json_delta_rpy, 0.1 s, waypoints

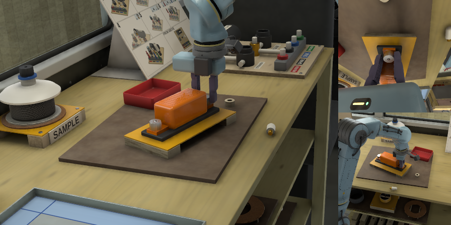R 498 -191 925, 1 0 -100, -100 5 -1, 26. Camera 97 807 1331, 42 -83 -38, -90 -43 -6

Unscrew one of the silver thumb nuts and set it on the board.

{"arm": {"position": {"x": -0.1, "y": 3.6, "z": 0.2}, "rotation": {"roll": 0.0, "pitch": 0.0, "yaw": -15.1}}}
